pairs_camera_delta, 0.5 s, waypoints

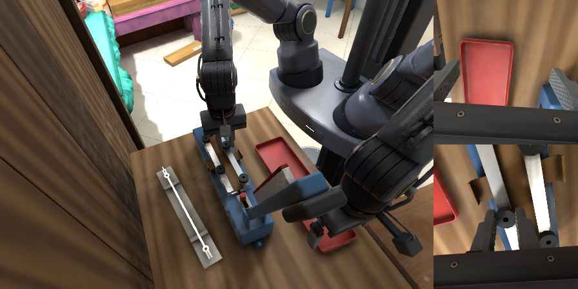R 26 -2 734, 10 64 76, -98 20 -4, 22. L 247 176 529, 10 64 76, -93 33 -16, 110. Base. Camera 666, -10 -64 -76

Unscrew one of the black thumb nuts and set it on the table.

R: position x=+0 y=-1 z=+0 rotation rx=-6.1 ry=-39.1 rz=-46.6 grip=-10 | L: position x=+0 y=+0 z=+0 rotation rx=-0.1 ry=-0.2 rz=-0.2 | base forward=+0 left=+0 turn_left=+0.0
